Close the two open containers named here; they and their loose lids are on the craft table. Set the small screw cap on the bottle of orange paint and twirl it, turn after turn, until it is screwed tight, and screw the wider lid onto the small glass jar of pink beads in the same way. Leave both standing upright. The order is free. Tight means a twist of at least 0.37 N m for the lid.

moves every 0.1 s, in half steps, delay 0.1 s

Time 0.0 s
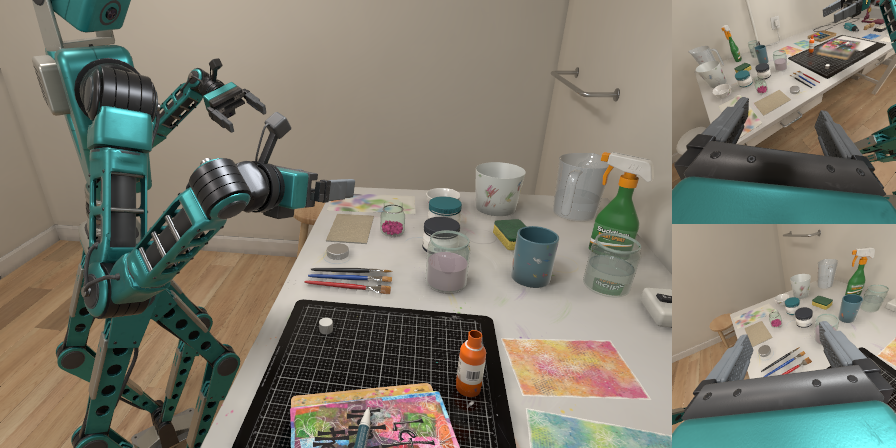C526 R490565425556528577581497442094e407599400 L437567545568534435427527438094e341593577

hold
R500504500 L500504500
R500516500e500516500 L500516500e500516500
R500534500e500534500 L500534500e500534500
R500546500e498544501 L500546500e498544499
R500552500e495544506 L500552500e494546495
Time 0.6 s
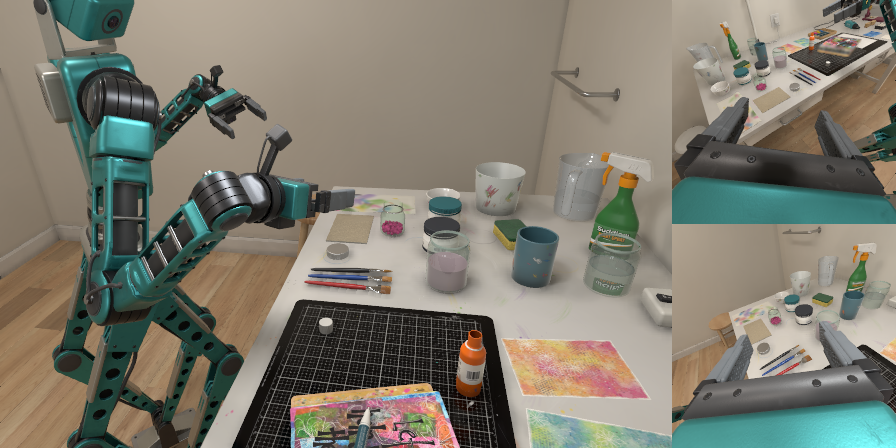C526 R490572425556528578581497442094e407605401 L437574545568534435427527438094e340599577

R500546500e497542503 L500546500e497542497
R500538500e502540499 L500538500e501540502
R500540500e501540498 L500538500e501540502
R500540500e500540500 L500540500e500540500
R500538500e500538500 L500538500e500540500
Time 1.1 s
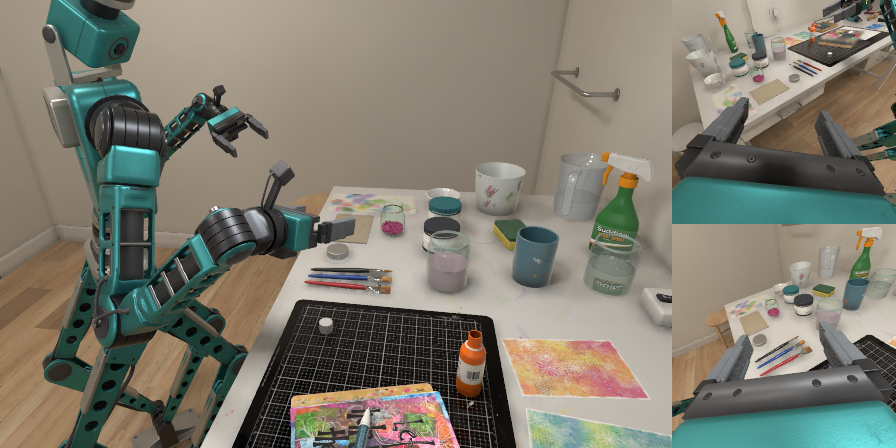C526 R490585425556528578581497442094e406616401 L437586545568534435427527438094e340610576

R500532500e503538497 L500532500e503538503
R500520500e506530492 L500520500e508530506
hold
hold
hold
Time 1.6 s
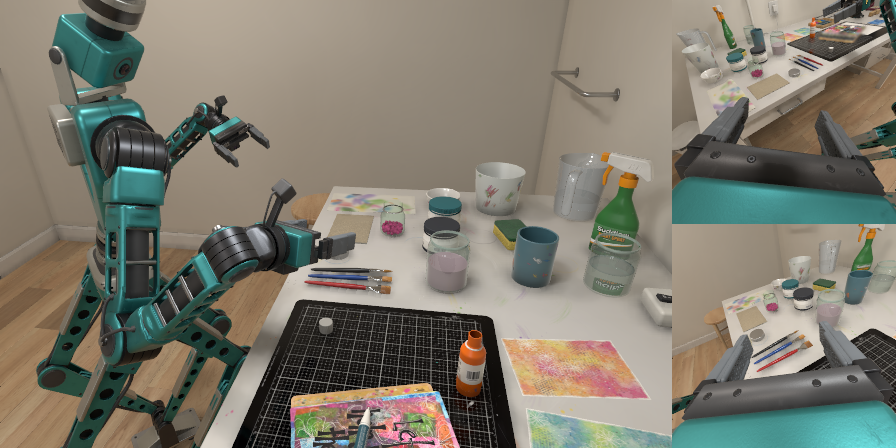C526 R490589425556528577581497442094e407622400 L437590545568534435427528438094e341616577

hold
hold
R515502514477490494476 L518510490507496510492
R531502532452478487500 L538518482515492521500
R540504542438466483500 L554520477519490528500
R544502547433458479500 L559522474520488532500
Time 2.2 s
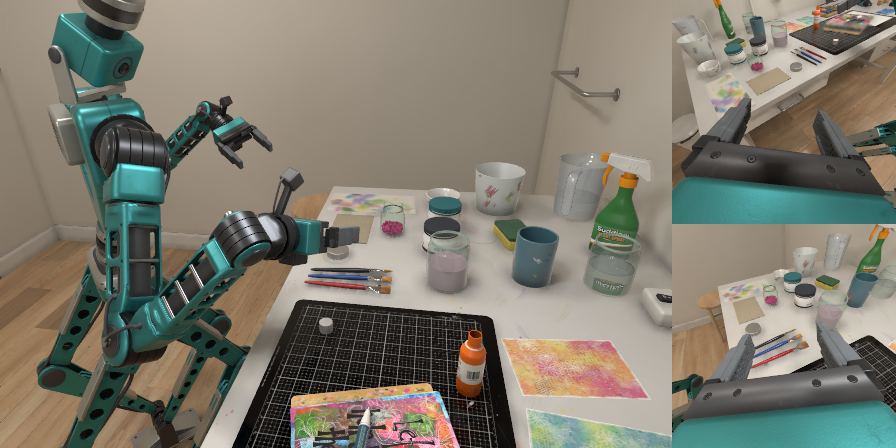C526 R495589430550543575587479455078e417615390 L443593542566545440426524437086e352613581

R548504554431450471500 L566526470519484534500
R548506563432442462500 L570526468516482533500
R546510570438436454500 L571524466513482528500e601476476
R544514575444434448500 L573524465511482522500e591480464
R541516580452432444500 L574522463505482515500e578484460
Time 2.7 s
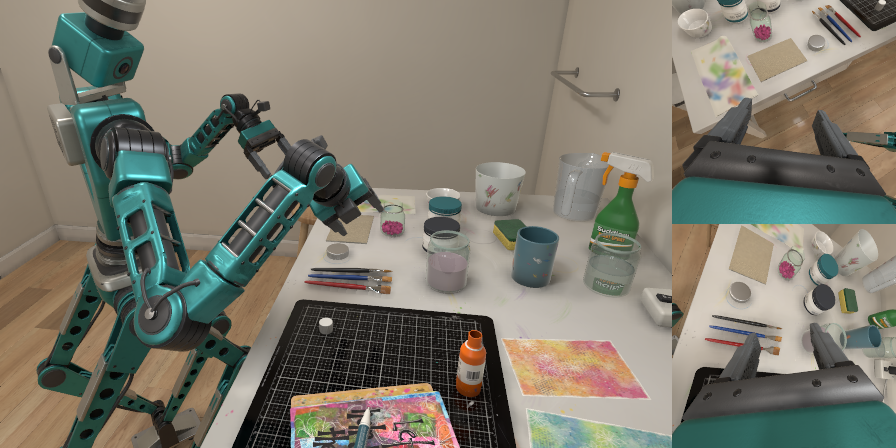C526 R508592447535573558576442528070e442592379 L462600533556571458431513429086e380605577

R536518577458434444500 L571518466501484510500e563488460
R521514554469452459500 L551512474499488504500
R507508529481472479500 L529508485498492501500
R499506519488482487500 L519504492498496499500
R499508517488484489500 L519504492498496499500
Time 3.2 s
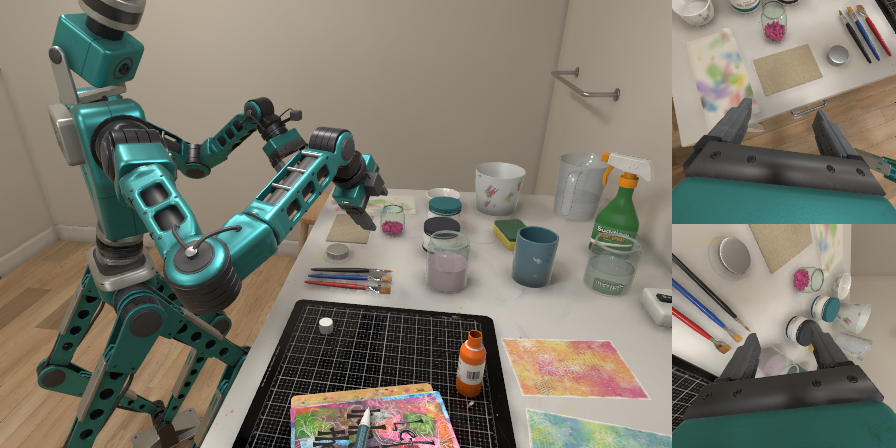C526 R514595461538578550530439573070e452576378 L476604526556576466439509421086e390603570

R501506518486484490500 L520506490498496499500
R501506518486484490500 L518504490498496501500
R501508516486484490500e515450502 L518504490498496501500
R500508515486482490500e514460504 L518504490498496499500
R496510514483480491500e518518518 L524506489498494499500
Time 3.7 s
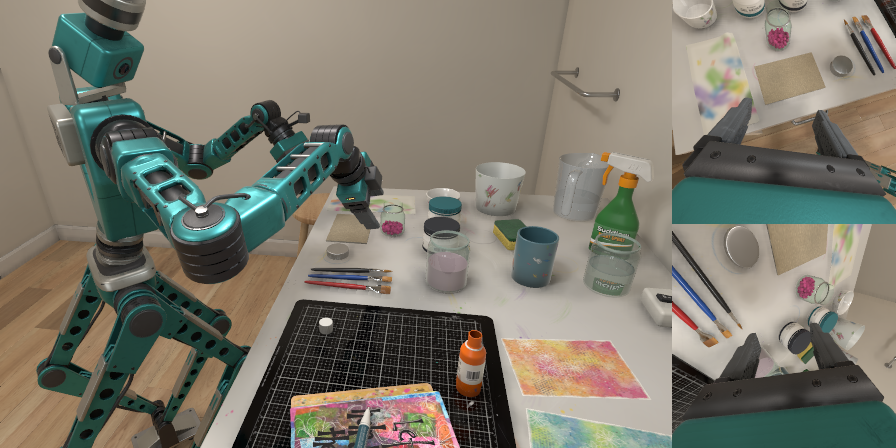C526 R514598466538581545512447584070e456563378 L481605523557575466442508419086e393603567

R490514516475476493500e526574536 L529508487498492499500
R486518521471472494500e532576549 L533508484497492497500
R486518521469472493500e532552549 L533506484495494497500
R481518518467470495500e531534547 L536508481495492497500
R468526518459460504500e536528556 L555510473492488494500
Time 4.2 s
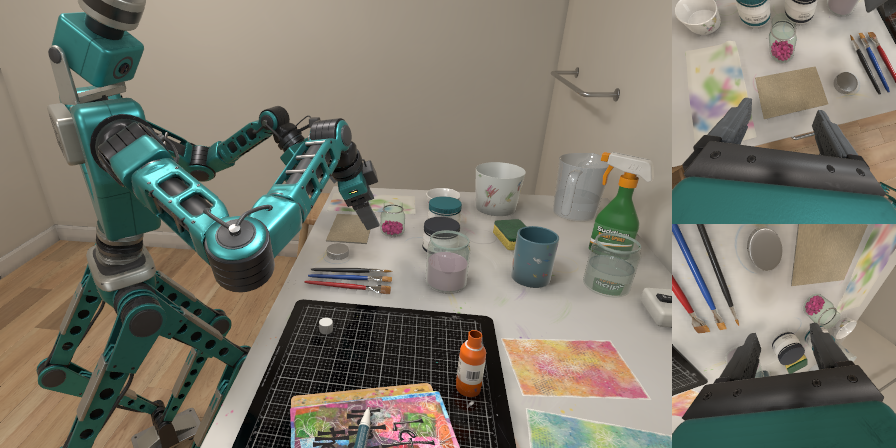C526 R511602470534588533486470595070e464578390 L490607519561573468448506415086e397602561

R451536517452450513500e540526569 L571512466488484489500
R443538519454446520500e539510566 L579516464487482485500e525492459
R441534518460446527500e537486554 L576516462487484483500e524482476
R450526513471454528500e531474539 L563510468489486485500e519478486
R463520509482466524500e520478525 L546506480492490488500e516480491
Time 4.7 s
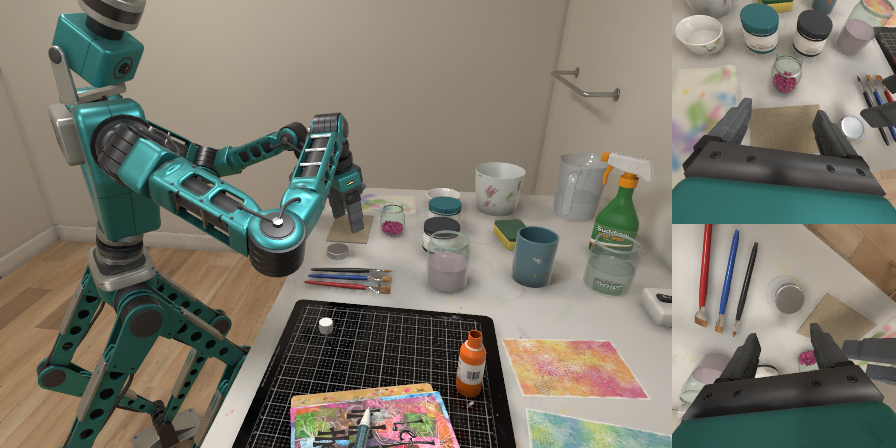C526 R497611475509599505444501583070e474579406 L509611510573562470461501408086e405599552

R480512504492482515500e510488512 L524502489495494491500e507490496
R494504502 L508502498497498497500
hold
hold
hold
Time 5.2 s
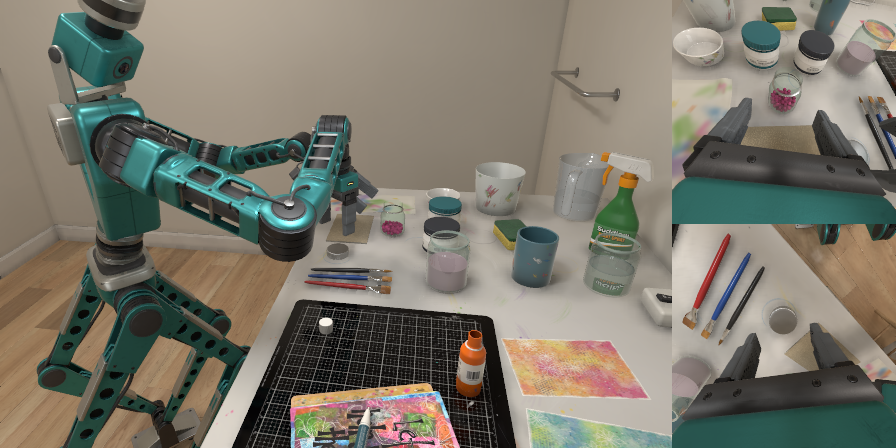C526 R493613476500600500434500575070e475577408 L514612508576557471464500407086e406597551

L500498500e503486518
Le508468533
Le509460537
Le510458534
Le510454533
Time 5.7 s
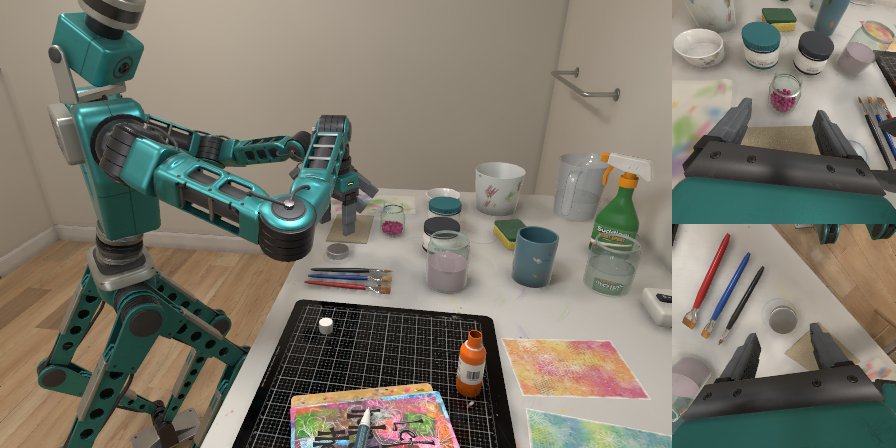C526 R493613476500600500435500576070e475577408 L514611507577557471464500407086e408589558

Le510452526
R500502500 L502502499499500498500e510454520
R500528500e498494492 L517514495497500489500e506488500
R501556498e496494487 L536528487492500480500
R501558498e493506492 L547536477489500472500
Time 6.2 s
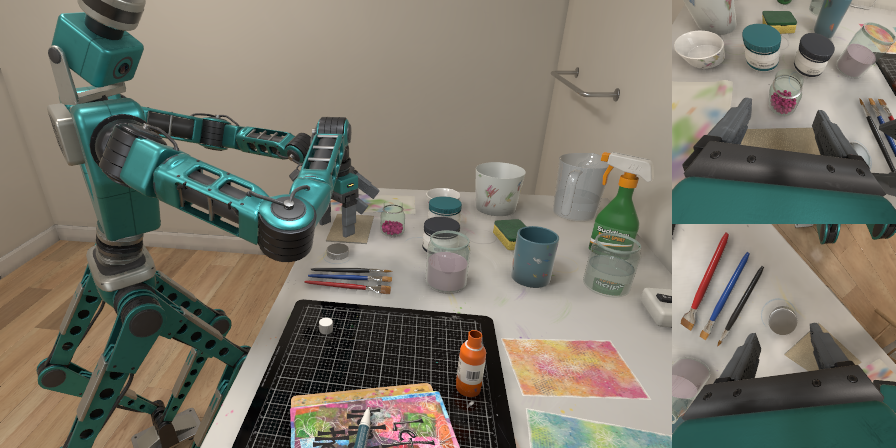C526 R493617476500600500435500576070e475576406 L517614507580552470464500407086e410584560

R500550500 L552534478489500470500
R500542500 L544528480491500476500
R500536500 L537522485495500483500
R498520501 L533516484497500489500
R500506500 L529512487497500490500
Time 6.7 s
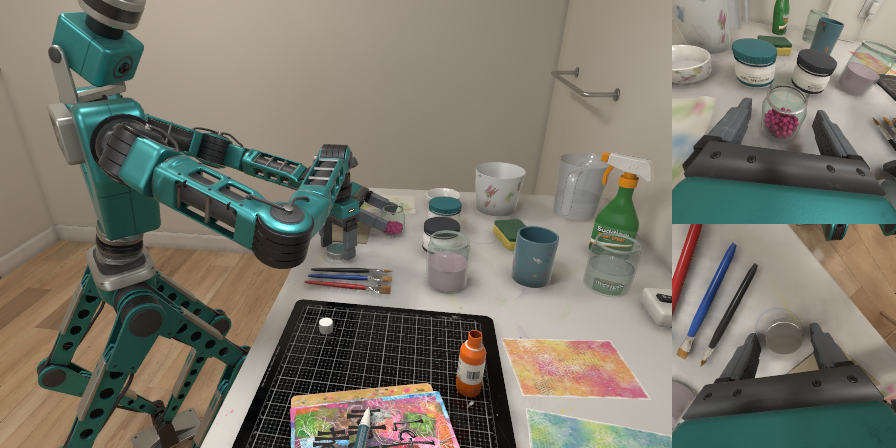C526 R493629476500600500435500576070e473579405 L529622501589531466464500407086e413587543

L520502496
R500500500
hold
hold
R500500500500500500460 L500502500500500500460
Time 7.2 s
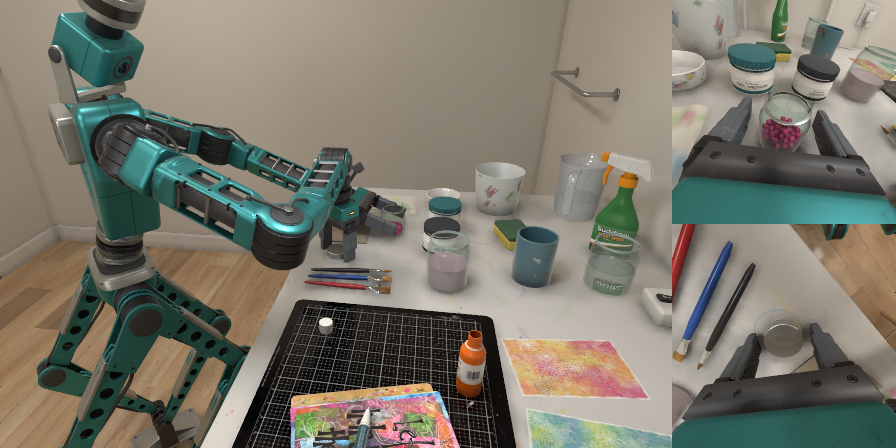C526 R493630476500600500435500576070e473580405 L532622500590528466464500407086e416583538

R500500500500500500460 L500500500499500498460
R500500500500500500460 L502500499500500500460
R500500500500500500460 L500500500500500500460
R500500500500500500460 L499498498500500500460
R500500500500500500490 L500502500500500500460
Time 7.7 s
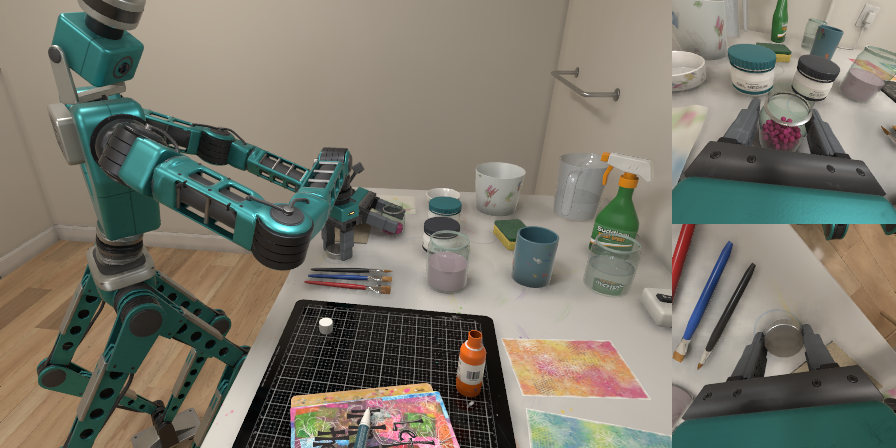C526 R493630476500600500435500576050e473580405 L532622500590528466464500407060e416583538

R500500500500500500490 L500502500500500500490
R500500500500500500490 L500502500500500500490
L500502500500500500490
hold
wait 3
R500468500
